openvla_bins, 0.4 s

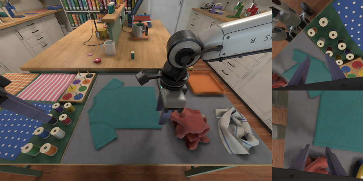R 96 96 395, 0 70 71, -1 -71 70, 50. L -313 83 338, 32 61 73, -82 -21 54, 50. Base. Head 0 46. Camera 1258, 0 -70 -72

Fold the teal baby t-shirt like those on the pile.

128 128 128 128 128 128 100 173 138 132 132 167 136 100 128 128 128 128 128
